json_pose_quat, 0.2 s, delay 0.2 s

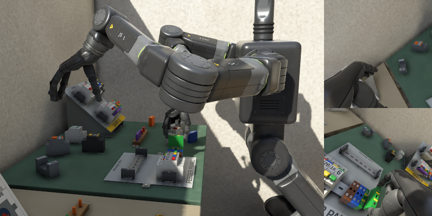R 284 20 96, 0 0 -100, 100 0 0, 33, tips 15 14 124, 15 77 125, 6 45 62, -10 43 56, -22 42 51. L 524 296 284, 0 0 -100, -100 0 0, 96, tips 15 12 123, 21 -106 124, 4 -106 125, -13 -107 122, -28 -104 102. Base. Camera 160 1099 458, 16 -96 -23, -99 -16 1
{"right": {"position": [0.284, 0.020, 0.096], "rotation": [0.001, -0.706, -0.708, -0.003], "gripper": 0.033, "thumb": [0.015, 0.014, 0.124], "index": [0.015, 0.077, 0.125], "middle": [0.006, 0.045, 0.062], "ring": [-0.010, 0.043, 0.056], "little": [-0.022, 0.042, 0.051]}, "left": {"position": [0.524, 0.296, 0.284], "rotation": [0.001, 0.707, -0.707, -0.001], "gripper": 0.096, "thumb": [0.015, 0.012, 0.123], "index": [0.021, -0.106, 0.124], "middle": [0.004, -0.106, 0.125], "ring": [-0.013, -0.107, 0.122], "little": [-0.028, -0.104, 0.102]}, "base": [0.000, 0.000, 0.000]}

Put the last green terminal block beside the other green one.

{"right": {"position": [0.285, 0.021, 0.079], "gripper": 0.018, "thumb": [0.015, 0.028, 0.123], "index": [0.016, 0.062, 0.123], "middle": [0.007, 0.044, 0.063], "ring": [-0.010, 0.042, 0.056], "little": [-0.022, 0.041, 0.051]}, "left": {"rotation": [0.000, 0.707, -0.707, 0.000]}}
